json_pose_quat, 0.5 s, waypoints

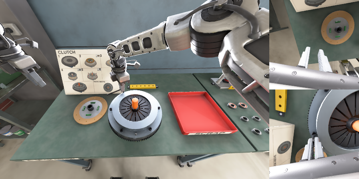R 475 70 142, 0 0 -100, -87 -49 0, 5. L 419 419 233, 0 0 -100, -34 -94 0, 24. Base. Head 0 45. Camera 121 0 490, 71 0 -71, 0 -100 0
{"right": {"position": [0.475, 0.070, 0.142], "rotation": [0.000, -0.863, 0.505, 0.002], "gripper": 0.005}, "left": {"position": [0.419, 0.419, 0.233], "rotation": [0.001, 0.985, -0.174, -0.002], "gripper": 0.024}, "base": [0.000, 0.000, 0.000], "head": [0.001, 0.786]}

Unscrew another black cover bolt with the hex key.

{"right": {"position": [0.475, 0.069, 0.137], "rotation": [0.000, -0.870, 0.493, 0.002], "gripper": 0.000}}
